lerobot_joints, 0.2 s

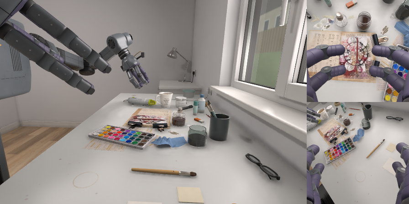R joints 65 107 -62 117 -39 53 -130, 543 -300 1064, 47 66 -59, 67 -70 -25, 151, tips 22 -87 176, 22 87 176, -22 87 176, -22 -87 176. L joints 39 66 -26 118 -119 84 -56, 626 260 938, 55 -3 -83, -6 -100 0, 46, tips 22 33 156, 22 -32 156, -22 -33 156, -22 32 156. Torso joints 517. Camera 712 -633 1064, -4 97 -23, 100 5 1
{"right_j1.pos": 64.6, "right_j2.pos": 106.8, "right_j3.pos": -62.4, "right_j4.pos": 117.0, "right_j5.pos": -39.0, "right_j6.pos": 53.3, "right_j7.pos": -129.7, "right_grip.pos": 100, "right_thumb_x.pos": 22.1, "right_thumb_y.pos": -87.4, "right_thumb_z.pos": 176.0, "right_index_x.pos": 22.1, "right_index_y.pos": 87.2, "right_index_z.pos": 176.1, "right_middle_x.pos": -22.1, "right_middle_y.pos": 87.2, "right_middle_z.pos": 176.1, "right_ring_x.pos": -22.1, "right_ring_y.pos": -87.2, "right_ring_z.pos": 176.1, "left_j1.pos": 39.2, "left_j2.pos": 66.2, "left_j3.pos": -26.0, "left_j4.pos": 118.4, "left_j5.pos": -118.6, "left_j6.pos": 84.3, "left_j7.pos": -56.4, "left_grip.pos": 31, "left_thumb_x.pos": 22.1, "left_thumb_y.pos": 33.1, "left_thumb_z.pos": 156.1, "left_index_x.pos": 22.1, "left_index_y.pos": -32.3, "left_index_z.pos": 156.2, "left_middle_x.pos": -22.1, "left_middle_y.pos": -32.7, "left_middle_z.pos": 156.1, "left_ring_x.pos": -22.1, "left_ring_y.pos": 32.3, "left_ring_z.pos": 155.9, "t1.pos": 517.5}

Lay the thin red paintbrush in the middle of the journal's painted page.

{"right_j1.pos": 64.6, "right_j2.pos": 106.8, "right_j3.pos": -62.4, "right_j4.pos": 117.0, "right_j5.pos": -39.0, "right_j6.pos": 53.3, "right_j7.pos": -129.7, "right_grip.pos": 100, "right_thumb_x.pos": 22.1, "right_thumb_y.pos": -87.4, "right_thumb_z.pos": 176.0, "right_index_x.pos": 22.1, "right_index_y.pos": 87.2, "right_index_z.pos": 176.1, "right_middle_x.pos": -22.1, "right_middle_y.pos": 87.2, "right_middle_z.pos": 176.1, "right_ring_x.pos": -22.1, "right_ring_y.pos": -87.2, "right_ring_z.pos": 176.1, "left_j1.pos": 39.5, "left_j2.pos": 66.2, "left_j3.pos": -25.9, "left_j4.pos": 118.4, "left_j5.pos": -118.3, "left_j6.pos": 84.7, "left_j7.pos": -56.4, "left_grip.pos": 31, "left_thumb_x.pos": 22.1, "left_thumb_y.pos": 33.1, "left_thumb_z.pos": 156.1, "left_index_x.pos": 22.1, "left_index_y.pos": -32.4, "left_index_z.pos": 156.1, "left_middle_x.pos": -22.1, "left_middle_y.pos": -33.0, "left_middle_z.pos": 155.9, "left_ring_x.pos": -22.1, "left_ring_y.pos": 32.4, "left_ring_z.pos": 155.8, "t1.pos": 517.4}
